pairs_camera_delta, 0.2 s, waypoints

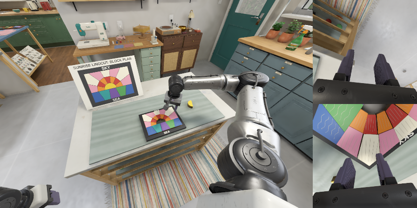R 96 18 656, -1 68 74, -95 -24 21, 44. L -378 348 359, -1 68 74, -77 47 -44, 42. Base. Head -60 47. Camera 1321, 0 -68 -74

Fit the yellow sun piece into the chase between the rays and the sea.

R: position x=+45 y=-18 z=+16 rotation rx=+0.5 ry=-6.2 rz=-7.2 | L: position x=+0 y=+0 z=+0 | base forward=+0 left=+0 turn_left=+0.0 | head pan=+0.2 tilt=+0.0
